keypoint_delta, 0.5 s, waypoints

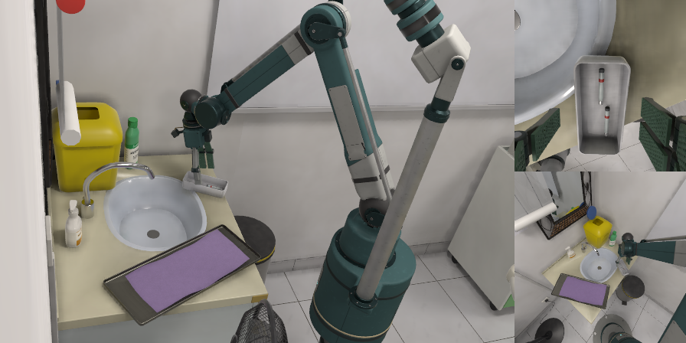R 0 1261 1793, 25 97 -5, 20 0 98, 108. Camera 1338, 10 56 82, 99 -17 0

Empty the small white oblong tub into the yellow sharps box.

R508538499500501499500501499
